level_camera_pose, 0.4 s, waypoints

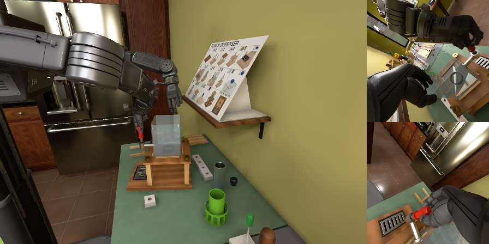R -194 302 716, 0 100 0, -50 0 86, 14, tips 11 26 104, 20 52 105, 6 52 105, -8 36 47, -18 35 43. L -45 241 775, 20 98 1, 0 -1 100, 23, tips 13 -22 104, 20 -57 106, 5 -57 106, -8 -34 55, -18 -33 50. Base. Camera 549, -1 36 93, 100 2 0
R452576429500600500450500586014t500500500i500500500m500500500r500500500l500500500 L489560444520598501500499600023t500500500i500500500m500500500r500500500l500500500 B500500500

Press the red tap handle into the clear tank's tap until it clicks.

R452577429501600500450501586000t502514496i499494498m499492497r500499500 L489563443521598500500500600023
